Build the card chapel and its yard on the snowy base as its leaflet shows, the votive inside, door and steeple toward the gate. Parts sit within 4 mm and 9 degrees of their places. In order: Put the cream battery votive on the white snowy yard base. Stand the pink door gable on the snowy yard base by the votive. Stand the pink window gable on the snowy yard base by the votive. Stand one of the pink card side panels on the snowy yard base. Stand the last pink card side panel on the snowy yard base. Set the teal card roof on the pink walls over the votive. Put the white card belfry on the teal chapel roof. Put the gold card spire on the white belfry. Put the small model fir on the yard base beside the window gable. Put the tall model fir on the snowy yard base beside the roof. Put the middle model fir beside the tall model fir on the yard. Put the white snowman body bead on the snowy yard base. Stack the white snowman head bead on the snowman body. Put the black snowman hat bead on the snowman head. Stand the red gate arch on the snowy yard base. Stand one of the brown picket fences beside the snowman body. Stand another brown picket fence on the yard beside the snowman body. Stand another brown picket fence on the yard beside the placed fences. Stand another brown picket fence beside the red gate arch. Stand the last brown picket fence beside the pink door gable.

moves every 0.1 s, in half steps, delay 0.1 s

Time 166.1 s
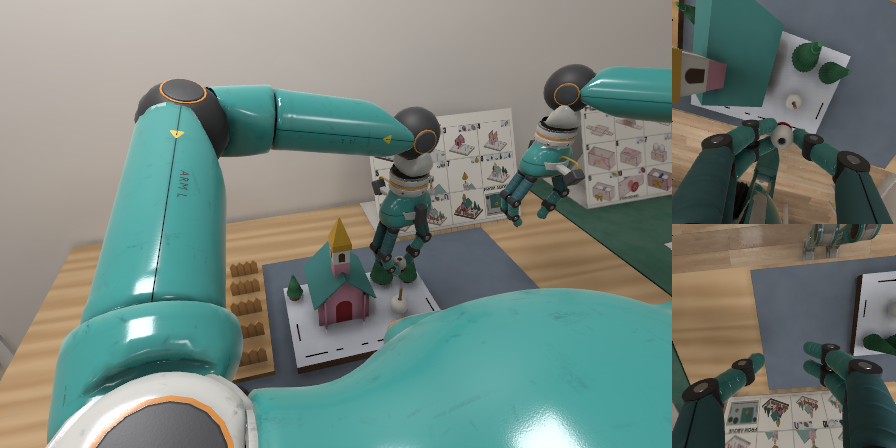C535 R589602400501600500402501479042t500470645i512529647m488529647e646540352 L525609377499600500588501548015t500517645i512485646m488484647e458536347

L507556512e514532510
L503544505
L501524502
hold
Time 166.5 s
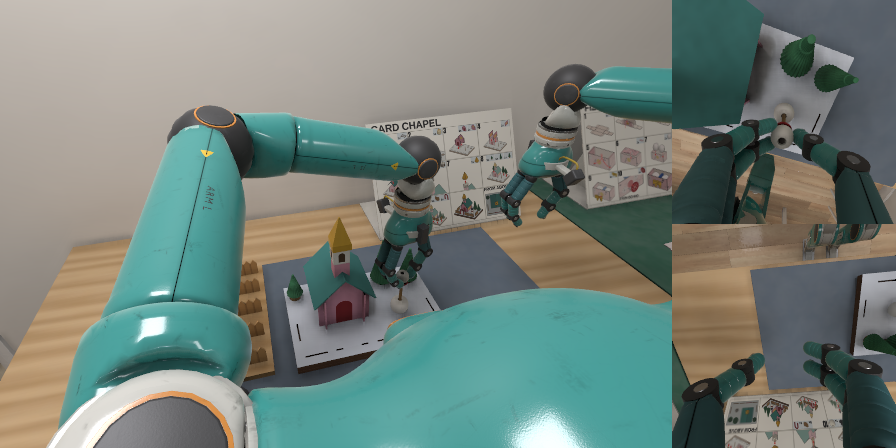C535 R589601400501600500402501479042t500470645i512529647m488529647e646540352 L527620380499600501588500548015t500517645i512485646m488484647e462543349

hold
hold
hold
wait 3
L500504500498500500500
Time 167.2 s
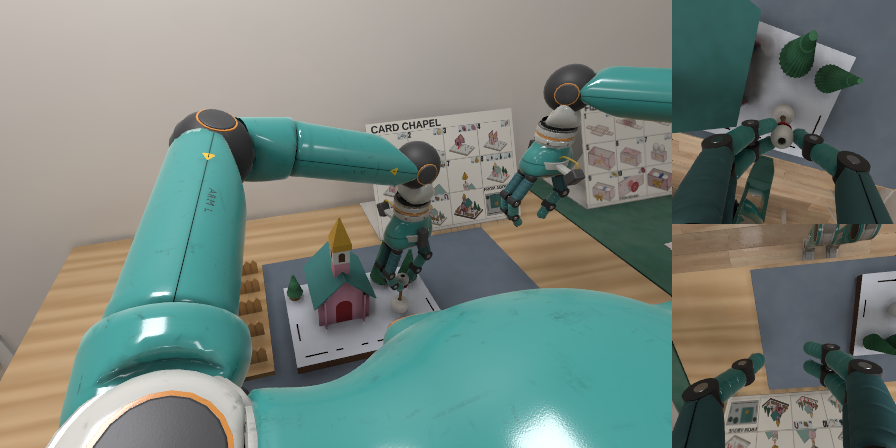C535 R589602400501600500402501479042t500470645i512529647m488529647e646540352 L527622380499600501588500548015t500517645i512485646m488484647e462543349

L500506500
L500508500
L500508500
L500508500
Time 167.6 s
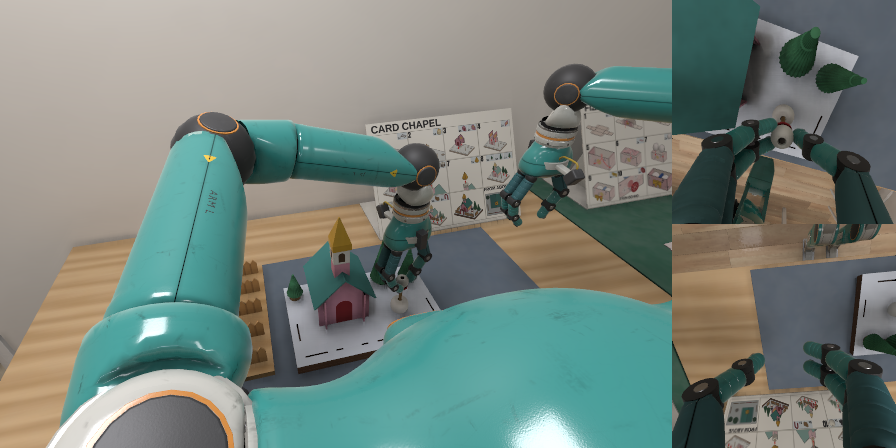C535 R589602400501600500402501479042t500470645i512529647m488529647e646540352 L527623380500600500588500548015t500517645i512485646m488484647e462544350

L500508500
L500510500
L500512500
L500514500
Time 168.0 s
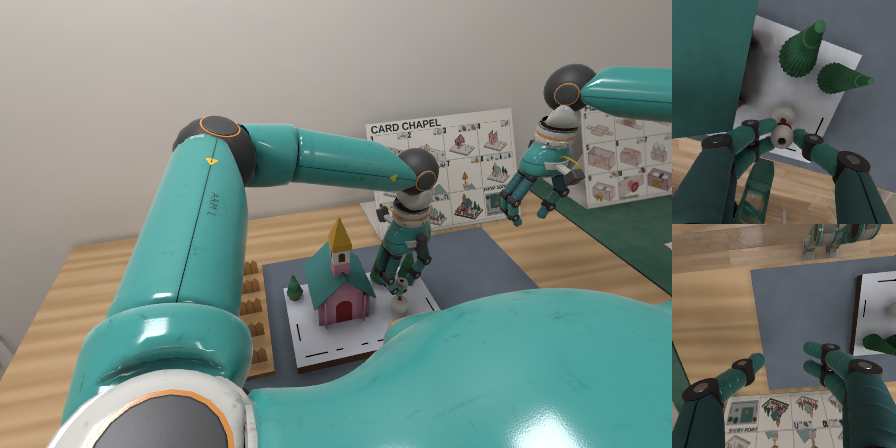C535 R589602400501600500402501479042t500470645i512529647m488529647e646540352 L527625380500600500588500548015t500517645i512485646m488484647e462545350

L500514500
L500516500
L500520500
L500518500
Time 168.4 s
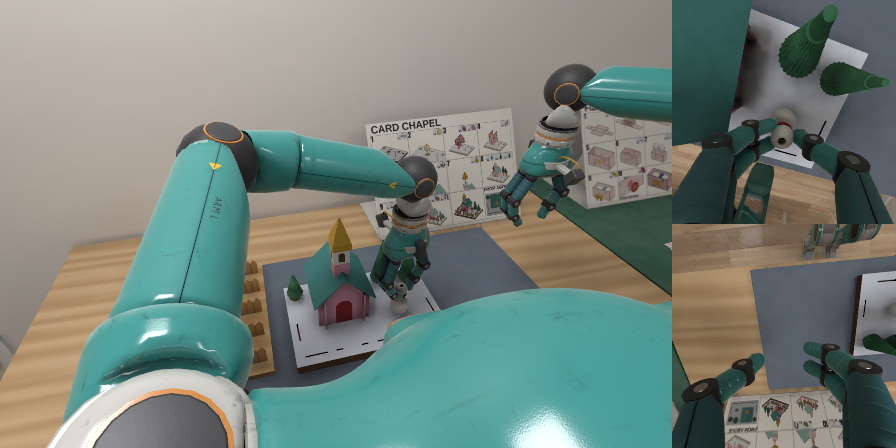C535 R589601400501600500402501479042t500470645i512529647m488529647e646540352 L527629380500600500588500548015t500517645i512485646m488484647e462547350

L500514500
L500512500
L500510500
hold
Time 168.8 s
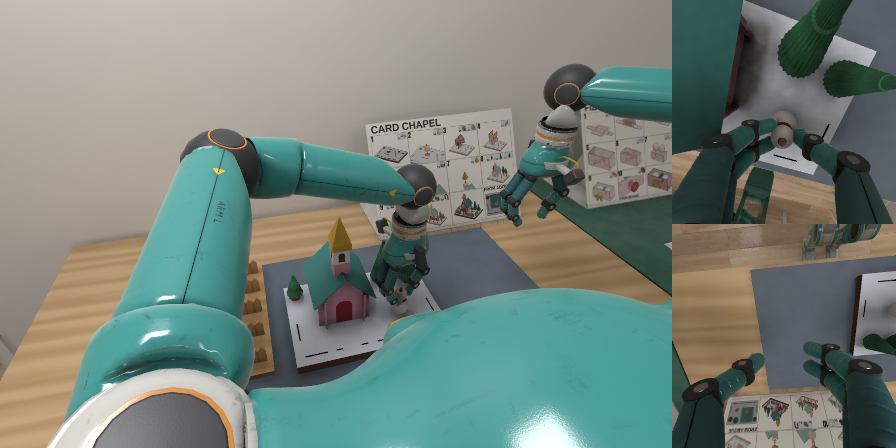C535 R589601400501600500402501479042t500470645i512529647m488529647e646540352 L527632380500600500588500548015t500517645i512485646m488484647e463549350

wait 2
Lt500496498i500503499m500504498
Lt500499500i500501500m500501500
Lt500502500i500498500m500498500
Lt500503500i500497500m500497500
Lt500504500i500496500m500496500
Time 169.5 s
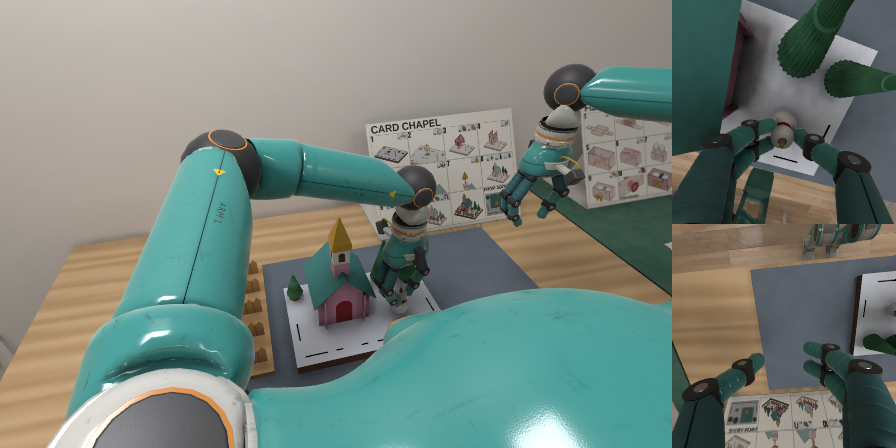C535 R589602400501600500402501479042t500470645i512529647m488529647e646540352 L527632380500600500588500548017t500518646i512484647m488483647e463550350

Lt500506500i500494500m500493500
Lt500504500m500495500
hold
Lt500501500
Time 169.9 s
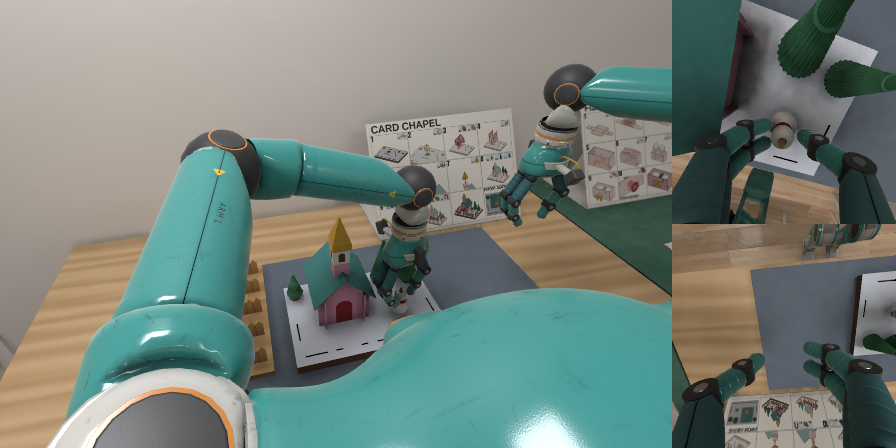C535 R589602400501600500402501479042t500470645i512529647m488529647e646540352 L527632380500600500588500548028t500524646i512478647m488478647e463550350

Li500499500
L500492500
L500476500
L500454500
L500432500
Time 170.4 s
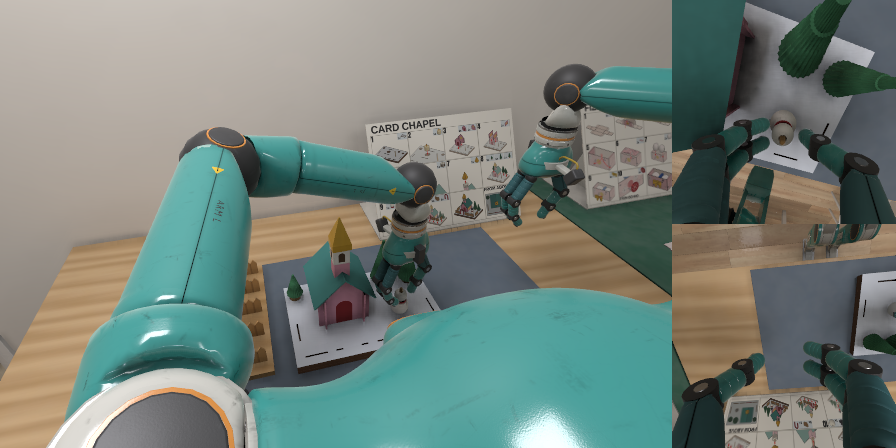C535 R589602400501600500402501479042t500470645i512529647m488529647e646540352 L527630380500600500588500548031t500524646i512477647m488477647e463548350

L497416495
L489410487
L481416475
L474432465
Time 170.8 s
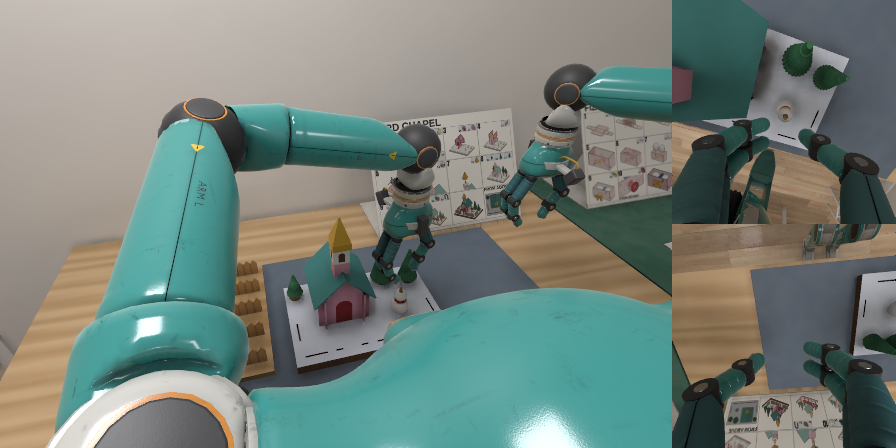C535 R589601400501600500402501479042t500470645i512529647m488529647e646540352 L526612379500600501588500548031t500525646i512477647m488477647e459539348

L462452452
L454470437e444462470
L443486428e434470465
L434502424
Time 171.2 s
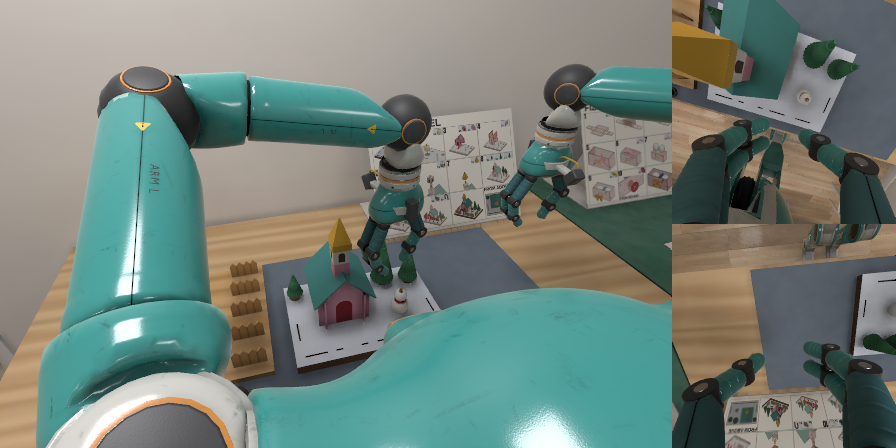C535 R589602400501600500402501479042t500470645i512529647m488529647e646540352 L518601368500600501588500548031t500525646i512477647m488477647e449529342

L425516428
L421528437
L418538449
L416546457
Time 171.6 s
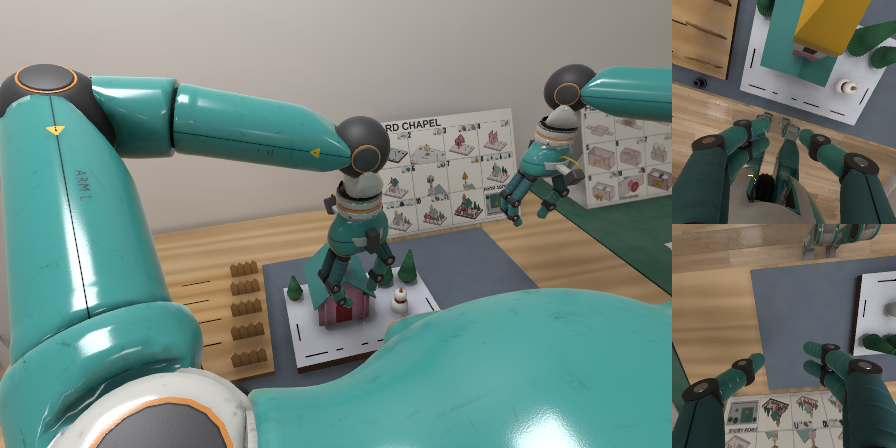C535 R589602400501600500402501479042t500470645i512529647m488529647e646540352 L502604353500600501588500548031t500525646i512477647m488477647e432528333

L416552465e430522450
L416558473e435524447
L416560479
L416558479502500500500
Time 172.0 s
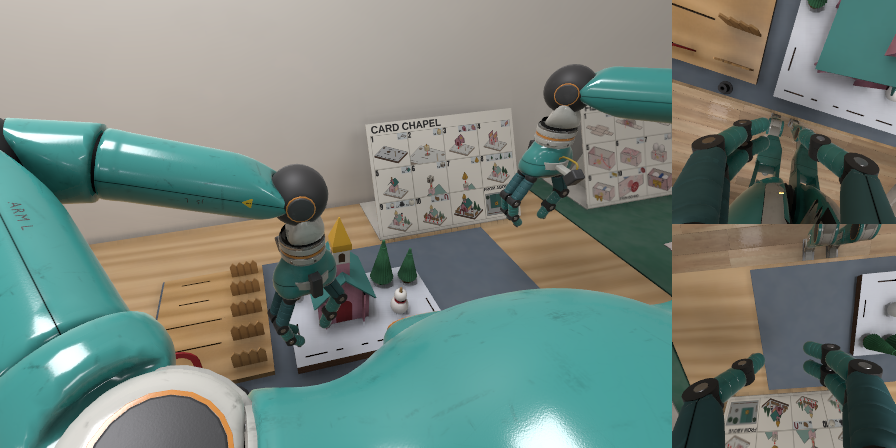C535 R589602400501600500402501479042t500470645i512529647m488529647e646540352 L483615345500600500588500548031t500525646i512477647m488477647e416534322

L417560478
L419558478
L428552482
L442546486
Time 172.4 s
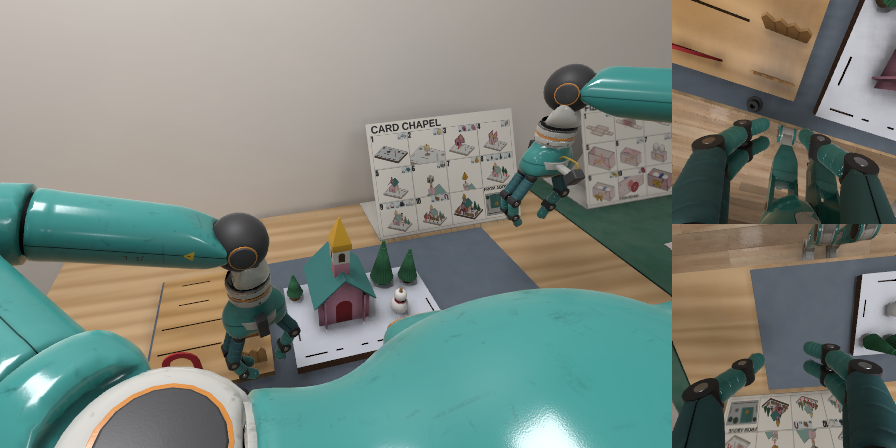C535 R589602400501600500402501479042t500470645i512529647m488529647e646540352 L465628340500600501588500548031t500525646i512477647m488477647e404541308

L459538490e486510474
L477530494
L490520500
hold
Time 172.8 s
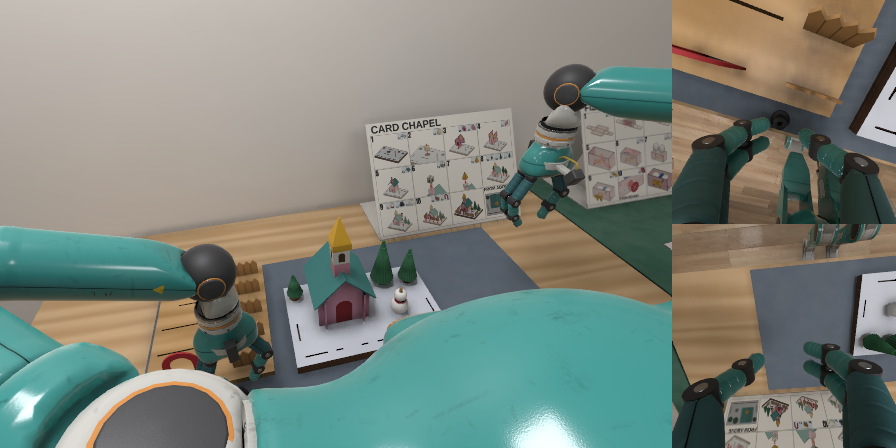C535 R589602400501600500402501479042t500470645i512529647m488529647e646540352 L455637338500600501588500548031t500525646i512477647m488477647e400544301

L500502500
hold
hold
hold
L500508498t500498500i500501500m500502500
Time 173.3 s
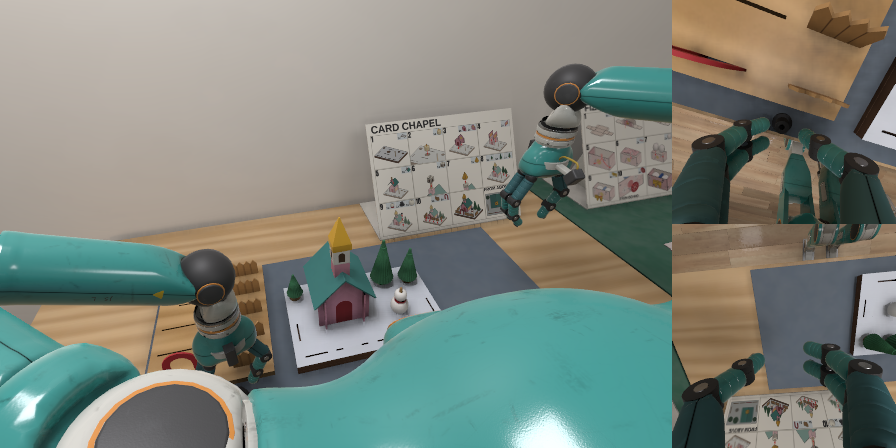C535 R589601400501600500402501479042t500470645i512529647m488529647e646540352 L455638338500600501588500548031t500525646i512477647m488477647e400545301

L500518498500498500500t500495499i500504499m500504499
L500522500t500499500i500501500m500502500
L500520500t500496499i500504499m500504499
L500518500t500499500i500501500m500501500
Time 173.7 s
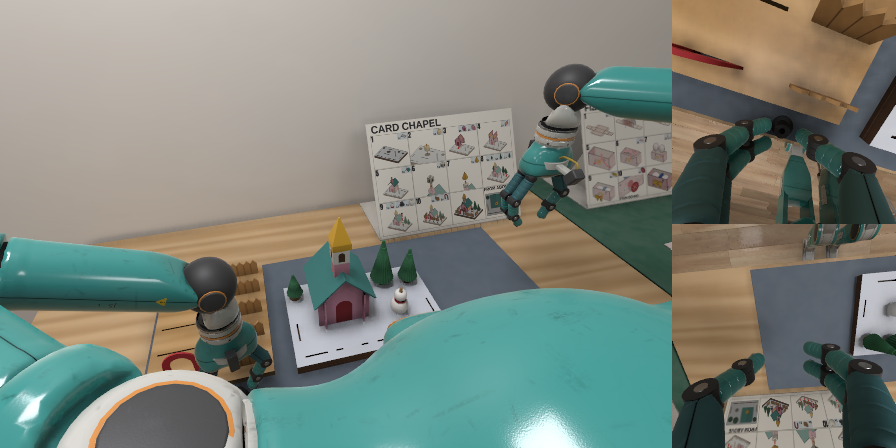C535 R589602400501600500402501479042t500470645i512529647m488529647e646540352 L455642338500600501587500549026t500522645i512479646m488479646e400547302

L500512500t500496499i500503499m500503499
L500506500t500501501i500500501m500499501
hold
Li500499501
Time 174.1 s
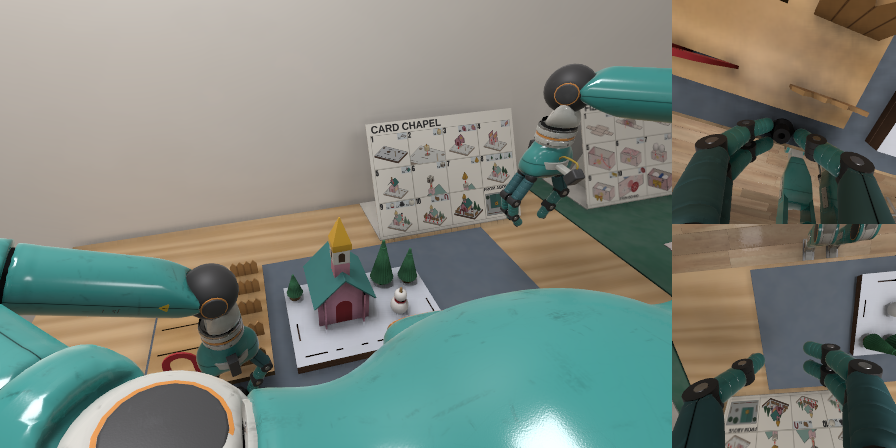C535 R589601400501600500402501479042t500470645i512529647m488529647e646540352 L455644338500600501587500549022t500520645i512480646m488480646e400549303

Lt500501500
Lt500495500i500505500m500505500
Lt500494500i500506500m500506500
Lm500506500
Lt500494500i500506500m500506500
Lt500494500i500506500m500506500
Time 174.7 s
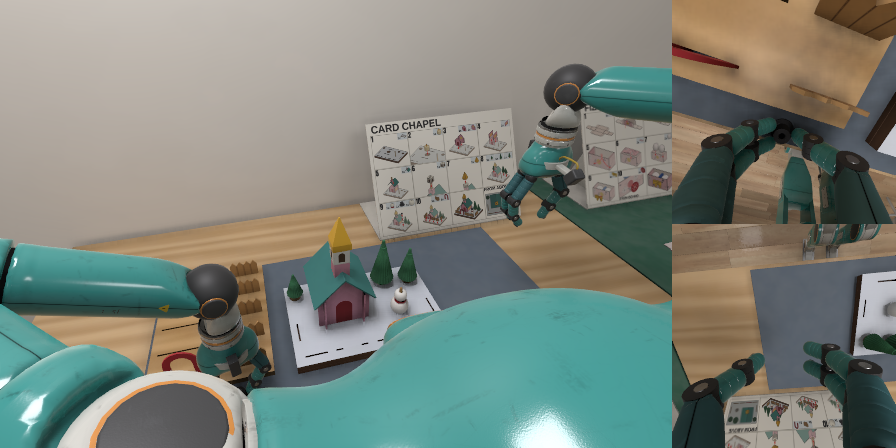C535 R589602400501600500402501479042t500470645i512529647m488529647e646540352 L455644338500600501587500549015t500516646i512484647m488484647e400549303

Lt500499499i500501499m500502499
Lt500496498i500503498m500504498
Lt500493497i500506497m500507497
Lt500490496i500508497m500508497
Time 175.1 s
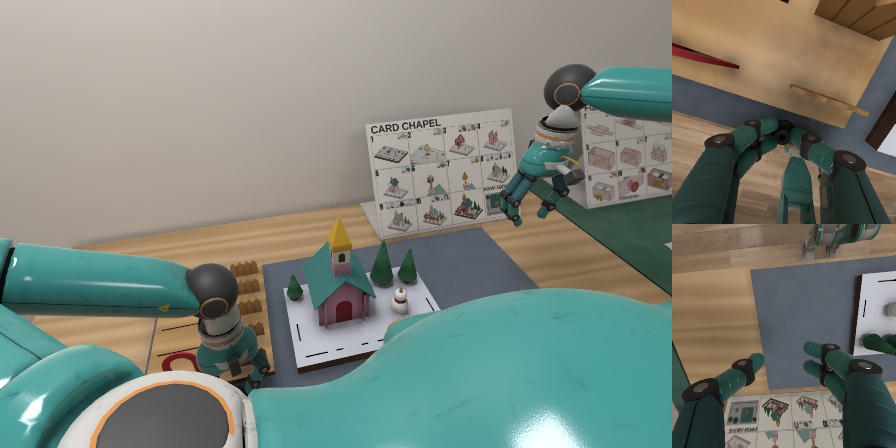C535 R589602400501600500402501479042t500470645i512529647m488529647e646540352 L455644338500600501587500549012t500515646i512485647m488486647e400549303

Lt500491496
L500498500
L502484500
L510468502
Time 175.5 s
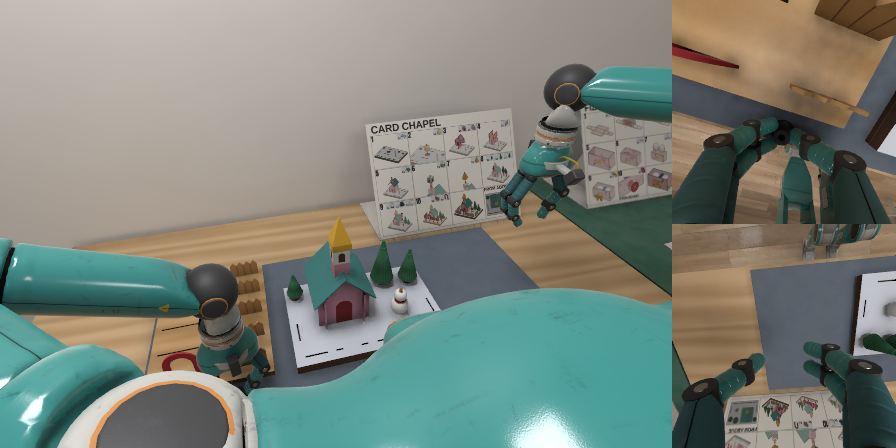C535 R589602400501600500402501479042t500470645i512529647m488529647e646540352 L455644338500600501587500549011t500513645i512485647m488486647e400549303

L529456507
L550448512e524474537
L569442519e536470556
L581438522
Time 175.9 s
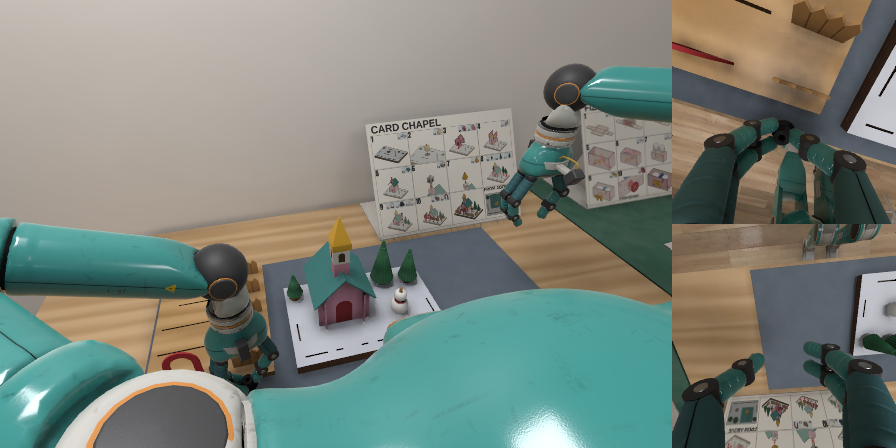C535 R589601399501600500402501479042t500470645i512529647m488529647e646540352 L461635339500600501587500549009t500512644i512486647m488486647e402544306

L585440521498500500500
L585438523
L583438522
L585440523e567462556
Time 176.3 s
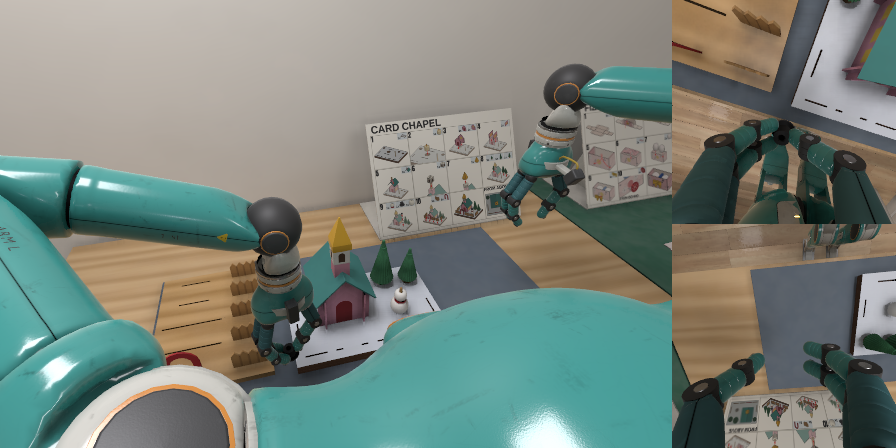C535 R589601400501600500402501479042t500470645i512529647m488529647e646540352 L479621344500600501587500549009t500512644i512486647m488486647e413538321

L585444529e573464553
L585450539e574474549
L585458550i500505498e577482546
L583466557
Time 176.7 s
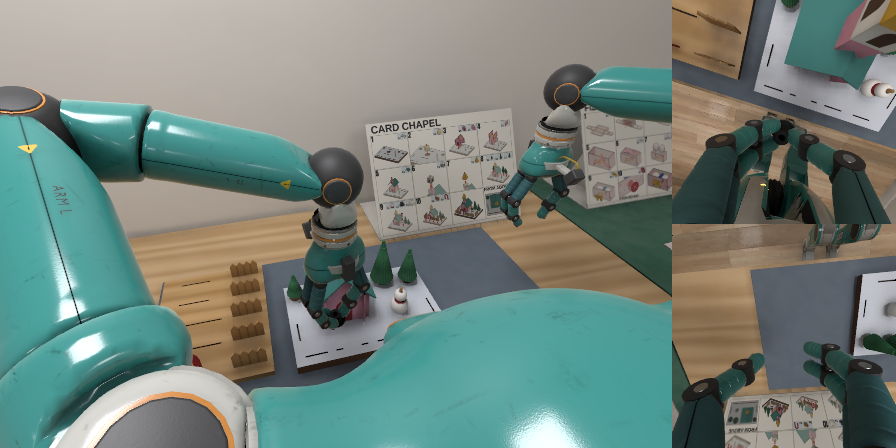C535 R589601400501600500402501479042t500470645i512529647m488529647e646540352 L498609350500600501587500549006t500511644i512488646m488488647e429531333

L576478568500502500500
L570490577i500504499
L564504575
L555520569
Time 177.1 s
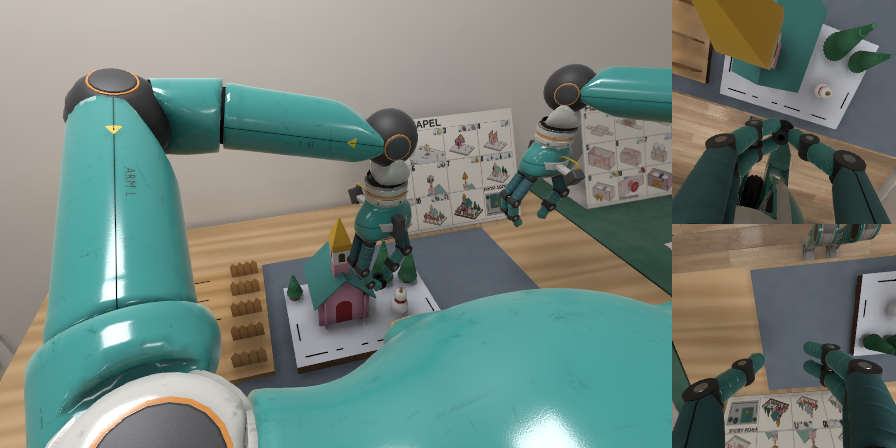C535 R589602400501600500402501479042t500470645i512529647m488529647e646540352 L516603365499600500588501548007t500512644i512488646m488487647e446531342

L541536558
L530550545
L520560530500500498500
L512560517
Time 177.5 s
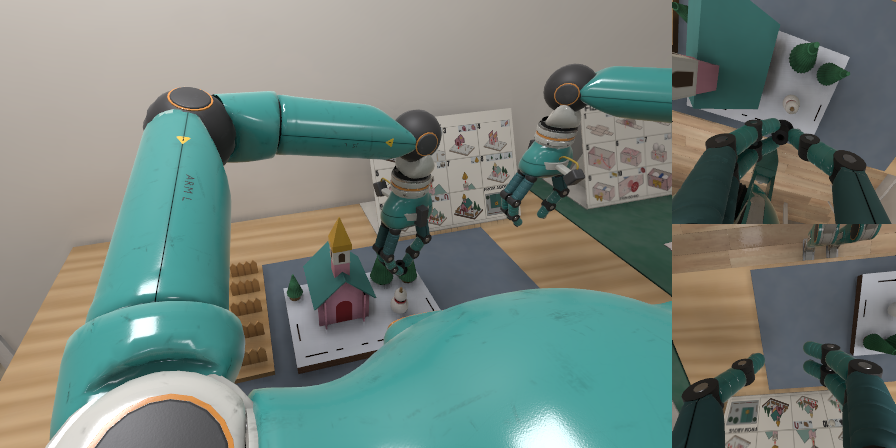C535 R589602400501600500402501479042t500470645i512529647m488529647e646540352 L525611378499600500588501548008t500512644i512488646m488487647e459538348

L504548507
L501532502
L500518500
hold
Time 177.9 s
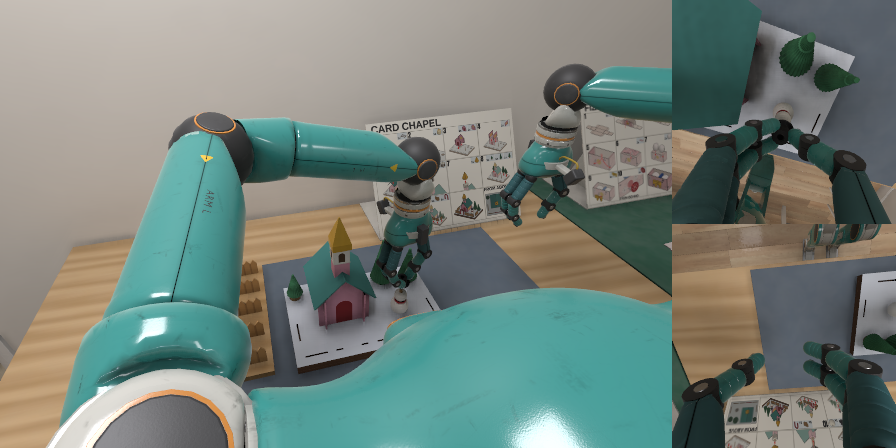C535 R589601400501600500402501479042t500470645i512529647m488529647e646540352 L527621380500600500588500548008t500512644i512488646m488487647e462545350

hold
hold
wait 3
L500502502497500503500
L501504504496500507500
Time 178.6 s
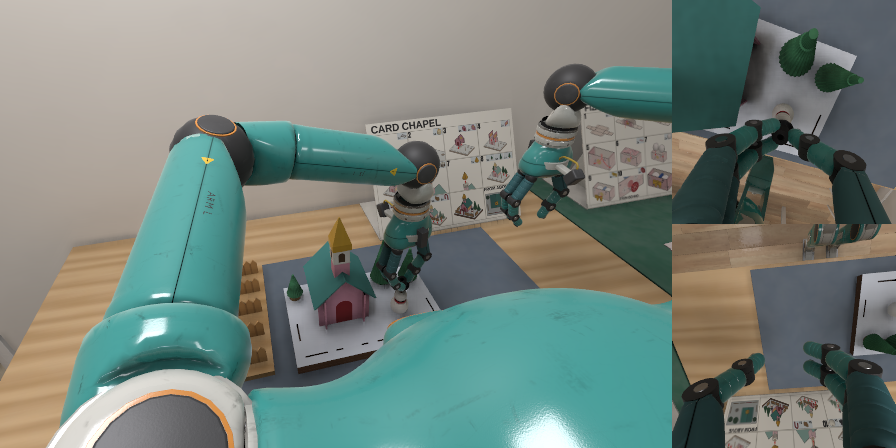C535 R589602400501600500402501479042t500470645i512529647m488529647e646540352 L527622380500600500588500548008t500512644i512488646m488487647e461545350

L501506502496500507500
L502506500
L500506500
L500508500
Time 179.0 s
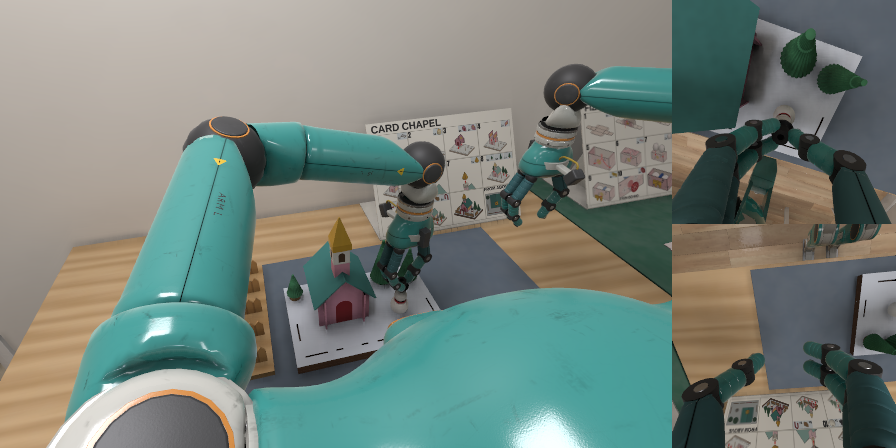C535 R589602400501600500402501479042t500470645i512529647m488529647e646540352 L527623381496600497587505548008t500512644i512488646m488487647e465546350

L500512498
L500516498
hold
L500504500
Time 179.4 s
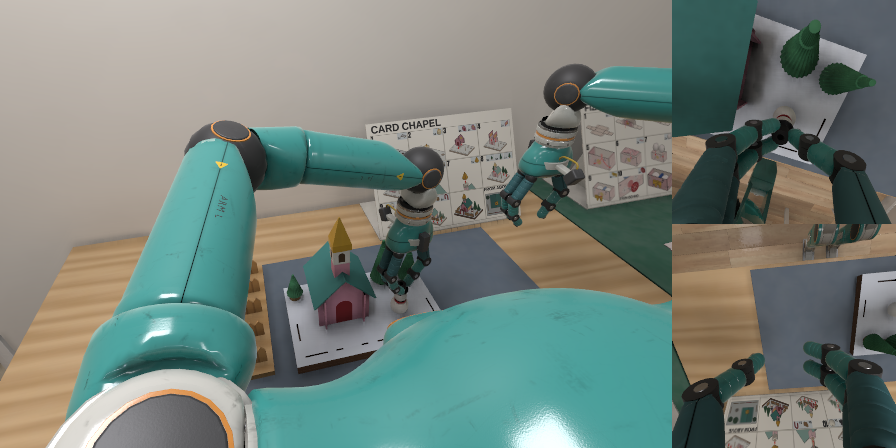C535 R589602400501600500402501479042t500470645i512529647m488529647e646540352 L527626381496600497588505548008t500512644i512488646m488487647e465547350

hold
hold
Lt500496499i500502499m500503499
Lt500499500i500501500m500501500
Lt500502500i500498500m500498500
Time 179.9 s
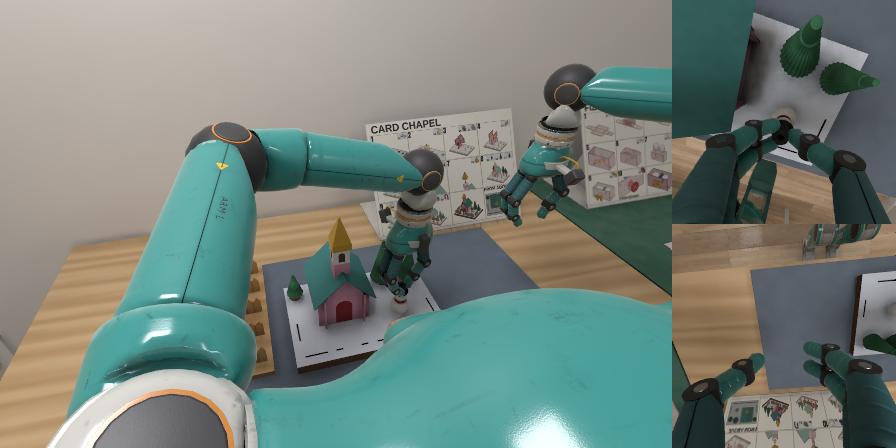C535 R589601400501600500402501479042t500470645i512529647m488529647e646540352 L527626381496600497587505548008t500512644i512488646m488487647e465548350

Lt500503500i500497500m500497500
Lt500504500i500495500m500496500
Lt500504500m500496500
Lt500502500i500496500m500496500
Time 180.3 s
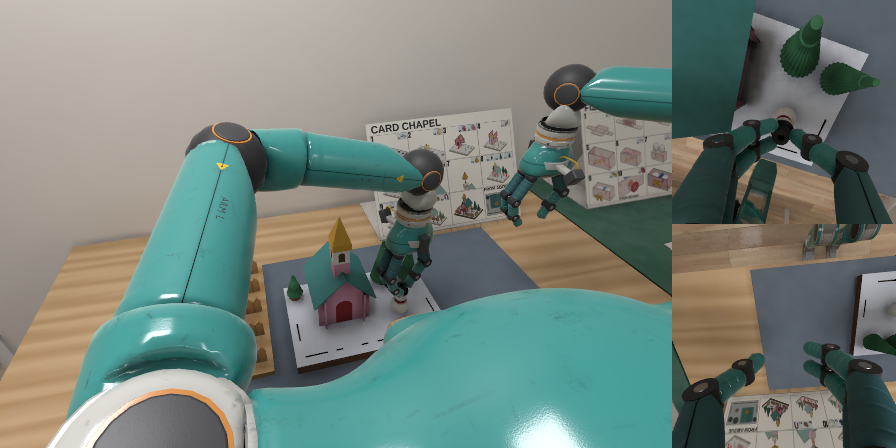C535 R589602400501600500402501479042t500470645i512529647m488529647e646540352 L527626381496600497587505548013t500515645i512485646m488485647e465548350

Lt500502500
Lt500502500
hold
L500492500t500502501
L500476502
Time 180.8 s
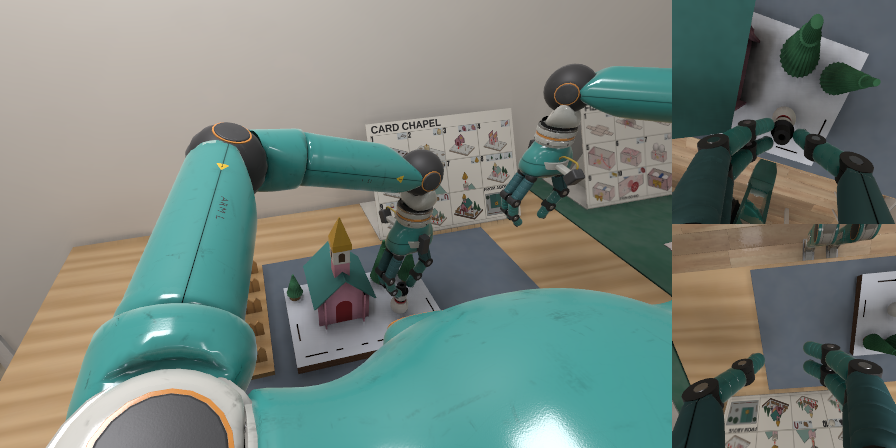C535 R589601400501600500402501479042t500470645i512529647m488529647e646540352 L527626381496600497588505548021t500519645i512481647m488481647e465548350

L499460498502498500500
L494448490504492501500
L484446480505488503500e481450487
L473452467505484503500
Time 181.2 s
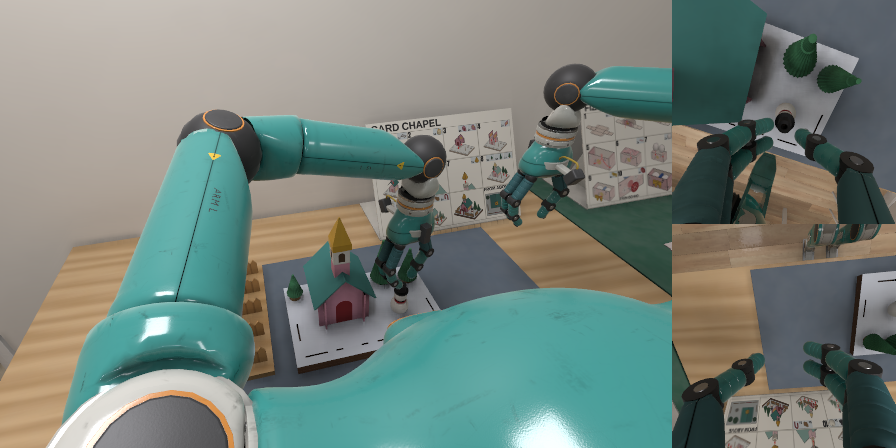C535 R589602400501600500402501479042t500470645i512529647m488529647e646540352 L527618380496600499586504551022t500520646i512481647m488481647e463542349

L461464449507480504500
L451478432511474507500
L441490424512470511500
L434498424512466511500
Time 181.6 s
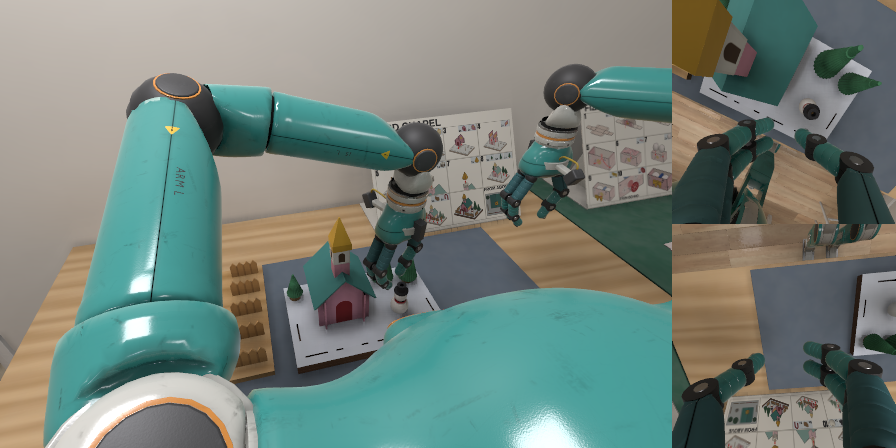C535 R589602400501600500402501479042t500470645i512529647m488529647e646540352 L518610369492600505577503564022t500520646i512481647m488481647e454531345

L426502432511462513500
L417506443511460515500
L410508455511460515500e462476472
L405510468510460517500e462480472
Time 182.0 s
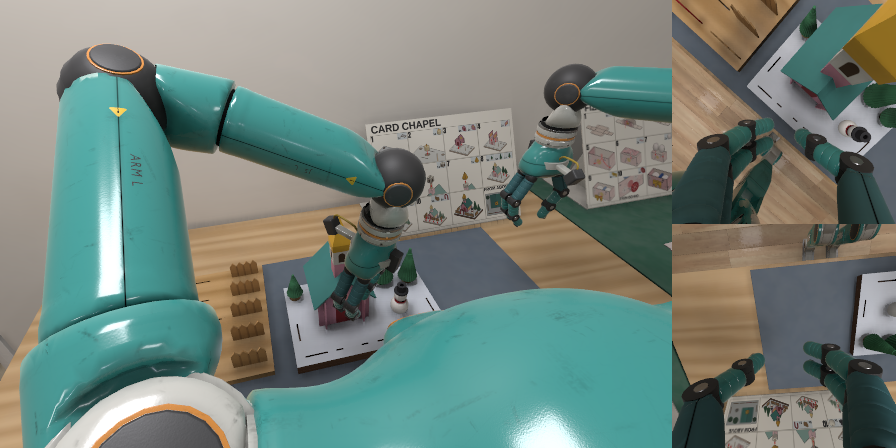C535 R589602400501600500402501479042t500470645i512529647m488529647e646540352 L502610354481598511556502583022t500520646i512481647m488481647e445524339

L402512478508458518500e463490476
L402514486506458518500
L401514492506460518500
L398512496505462520500
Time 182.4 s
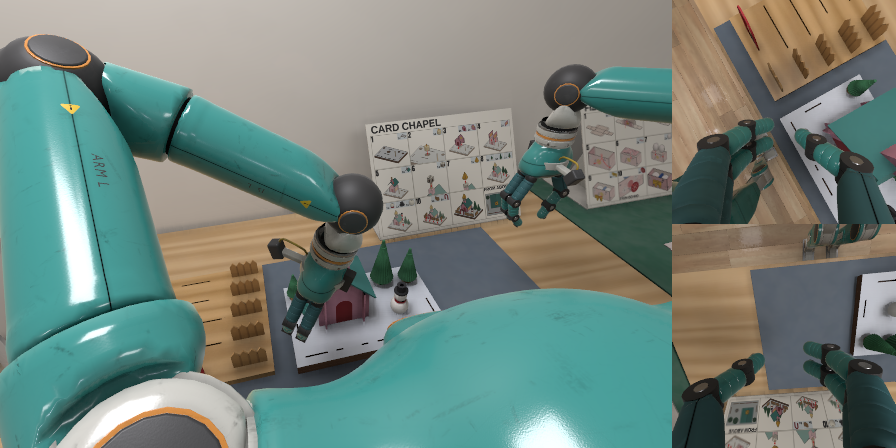C535 R589602399501600500402501479042t500470645i512529647m488529647e646540352 L480613349466594509528501596022t500520646i512481647m488481647e436522333

L399516494503462519500
L400516496502464519500e463510476
L402514497500468516500e465506473
L404512497501472515500
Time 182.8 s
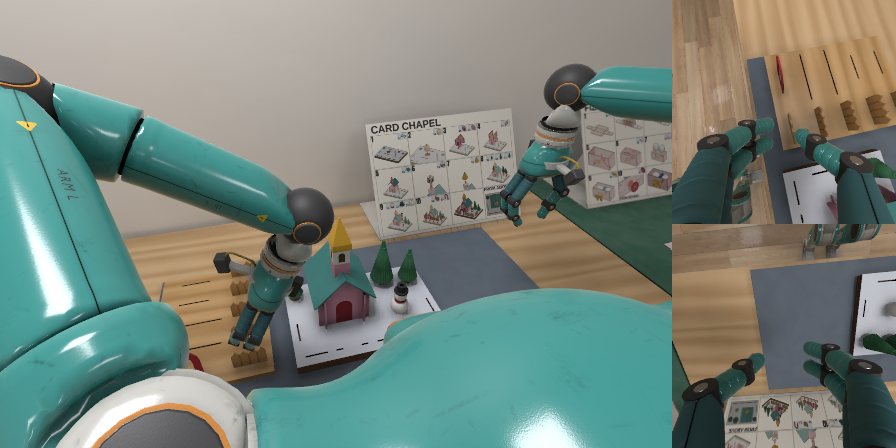C535 R589601400501600500402501479042t500470645i512529647m488529647e646540352 L457616347452588499499500600022t500520646i512481647m488481647e426524327

L415514495499476512500
L429516495500482510500
L449516498500488508500
L471518499499492504500
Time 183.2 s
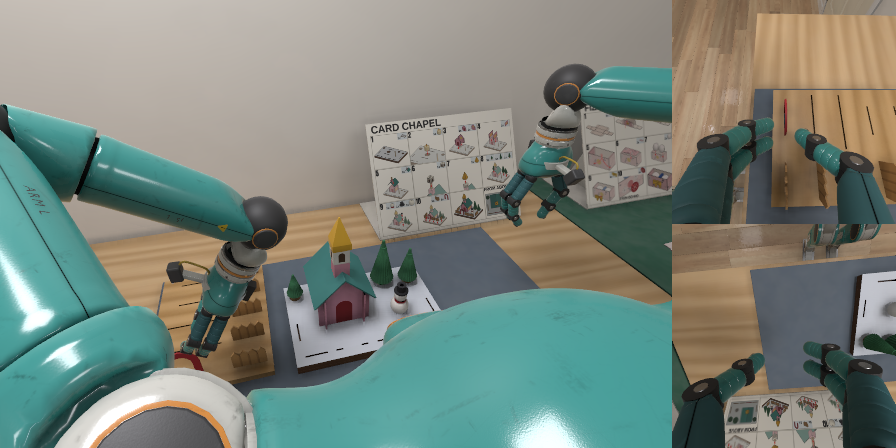C535 R589602400501600500402501479042t500470645i512529647m488529647e646540352 L438619346445583489480500598022t500520646i512481647m488481647e418527321

L487516501500496502500
hold
hold
L500500498
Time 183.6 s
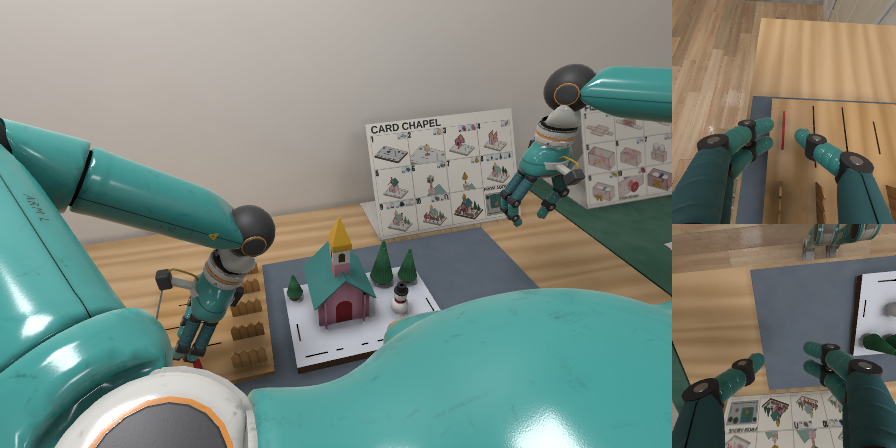C535 R589602400501600500402501479042t500470645i512529647m488529647e646540352 L434622346444582487476500597022t500520646i512481647m488481647e417529321

hold
L500500500
hold
hold
L502508500500498502500
